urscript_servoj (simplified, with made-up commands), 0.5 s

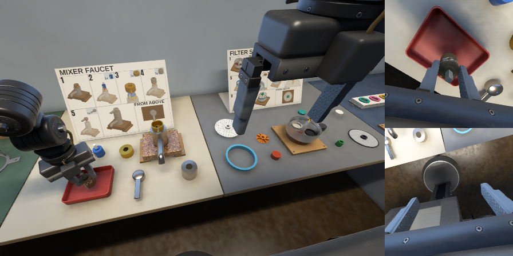R joints 155 31 -88 130 -72 65 -158, 268 -169 393, 0 0 -100, 0 -100 0, 110. L joints 117 37 -125 126 -63 7 21, 435 266 71, 0 0 -100, 45 -89 0, 34. Torso joints 703. Base. Camera 129 -16 541, 69 -14 -71, -20 -98 0
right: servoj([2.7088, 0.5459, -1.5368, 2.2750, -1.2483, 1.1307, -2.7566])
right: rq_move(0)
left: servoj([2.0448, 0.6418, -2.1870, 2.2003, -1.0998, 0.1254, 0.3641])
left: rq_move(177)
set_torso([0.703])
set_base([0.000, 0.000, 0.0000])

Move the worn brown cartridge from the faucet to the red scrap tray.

left: servoj([1.9749, 0.6354, -2.1991, 2.1839, -1.0806, 0.0563, 0.3529])
left: rq_move(195)
